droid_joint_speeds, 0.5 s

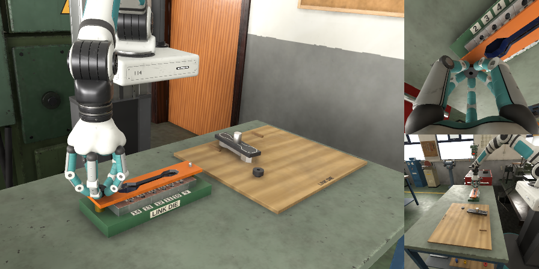R joints 39 47 82 0 50 -36, 550 -389 78, 0 0 -100, 100 -5 0, 23, tips 0 -21 145, 19 -6 145, 11 15 145, -11 16 145, -20 -5 145. Torso joints 742. Base. Camera 1150 -684 457, -68 64 -36, 67 74 6

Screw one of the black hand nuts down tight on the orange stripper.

[0.00, -0.01, 0.02, -0.01, -0.02, 1.96, 0.95, 0.000, 0.000, 0.000, 0.000, 0.000, 0.000, -0.002, 0.001, 0.000, 0.000, 0.000, 0.000, 0.002, -0.004, -0.002, 0.000, 0.000, 0.000, 0.000]
